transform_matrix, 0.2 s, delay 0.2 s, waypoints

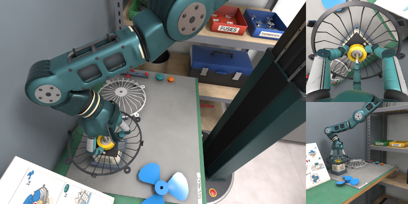R 471 197 115, 1 0 -100, 99 13 1, 46, tips 0 -31 152, 27 16 152, -27 16 152. Base. Camera 373 426 578, -6 -63 -77, -100 0 8
matrix: -0.133 0.991 0.010 0.471 0.991 0.133 -0.002 0.197 -0.003 0.009 -1.000 0.115; gripper: 0.046; thumb: 0.000 -0.031 0.152; index: 0.027 0.016 0.152; middle: -0.027 0.016 0.152
base: 0.000 0.000 0.000

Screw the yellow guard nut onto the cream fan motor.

matrix: 0.716 0.698 0.003 0.472 0.698 -0.716 -0.003 0.197 0.000 0.004 -1.000 0.114; gripper: 0.031; thumb: 0.000 -0.022 0.149; index: 0.014 0.010 0.147; middle: -0.014 0.010 0.148
